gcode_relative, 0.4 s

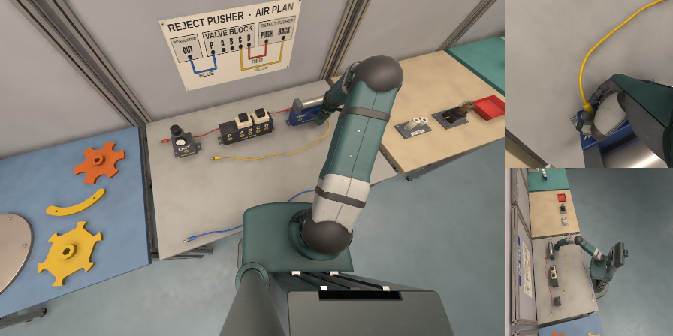R 662 -213 899, 64 -53 -55, -26 53 -81, 8, tips 18 30 107, 18 61 107, 6 45 62. Base. Head 0 64. Camera 3 173 1628, 44 0 -90, 0 -100 0

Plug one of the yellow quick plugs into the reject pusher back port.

G91 G1 X-16.0 Y-6.3 Z-1.6 A-1.1 B-3.5 C-1.5 S0.0
M100 (thumb) -0.7 5.9 -0.3
M100 (index) 1.2 -7.2 0.7
M100 (middle) 0.0 -1.9 12.8
